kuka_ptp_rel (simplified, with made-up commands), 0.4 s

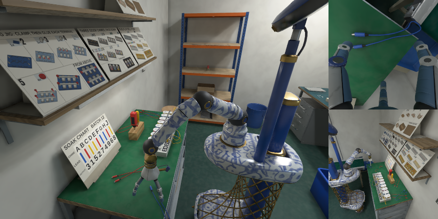R joints -46 55 -7 78 19 44 -61, 476 408 76, -1 15 -99, 0 99 15, 142, tips 0 -82 146, 71 41 147, -71 41 147. Torso joints 590. Base. Camera 247 990 837, 23 -87 -43, -97 -26 0

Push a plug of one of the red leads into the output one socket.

PTP_REL {A1 0.13, A2 4.97, A3 0.95, A4 -2.78, A5 0.00, A6 -2.37, A7 0.32}
